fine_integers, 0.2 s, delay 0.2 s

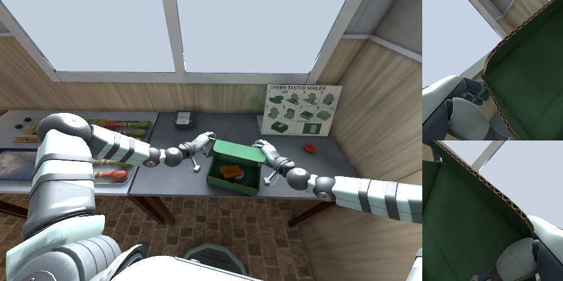R 541 -102 167, 41 39 -82, 77 33 54, 76, tips 12 -7 104, 20 78 107, 3 85 105, -11 86 102. L 542 102 168, 43 -40 -81, -76 32 -56, 78, tips 13 9 104, 24 -77 107, 3 -85 105, -10 -86 102. Base. Camera 132 17 696, 64 13 -76, 21 -98 0
54062,-10158,16707,14996,24375,8587,7556,1239,-687,10431,1995,7765,10708,290,8493,10522,-1089,8566,10168,54156,10197,16770,-15002,24183,-8956,7757,1322,904,10363,2427,-7734,10747,326,-8493,10497,-1019,-8580,10185,0,0,0

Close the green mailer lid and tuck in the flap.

53551,-9804,16436,13199,25606,9574,7882,1233,-689,10471,1795,8465,10508,276,8497,10530,-1086,8584,10164,53525,9638,16399,-13158,25427,-9953,7705,1284,620,10423,2421,-8244,10476,240,-8501,10563,-1016,-8597,10182,-28,0,1
